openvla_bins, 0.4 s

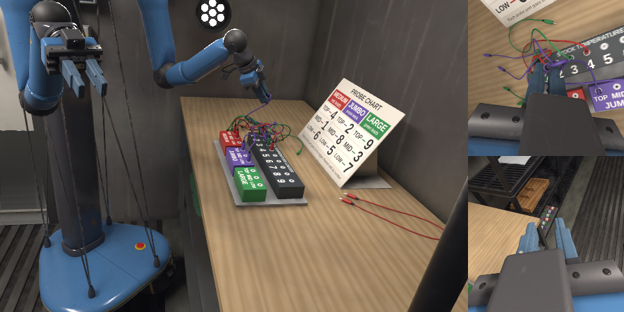R -250 -121 623, 54 70 -46, -78 21 -60, 27. L 105 -201 1225, 45 67 59, -31 74 -60, 10. Base. Camera 581, 10 -89 -44

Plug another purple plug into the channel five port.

128 128 128 128 128 128 73 149 185 90 69 103 98 1 128 128 128
